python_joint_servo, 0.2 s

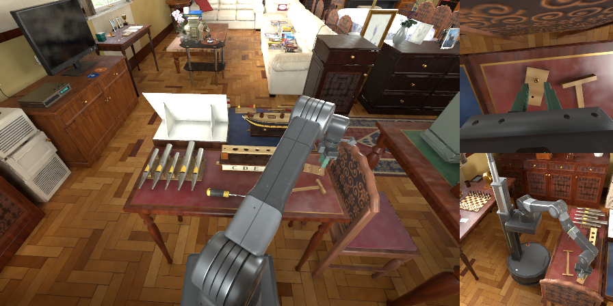R joints 33 77 36 0 67 60, 626 -454 66, -1 0 -100, -100 6 1, 27. Torso joints 509. Base. Head 0 43. Camera -84 -3 796, 73 0 -68, 0 -100 0
arm.servo_j([0.584, 1.342, 0.627, -0.007, 1.174, 1.050])
arm.gripper.move(0.027)
torso.move(0.509)
base.move(0.000, 0.000, 0.000)
head.move(0.000, 0.751)

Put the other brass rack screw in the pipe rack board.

arm.servo_j([0.588, 1.341, 0.631, 0.001, 1.165, 1.040])
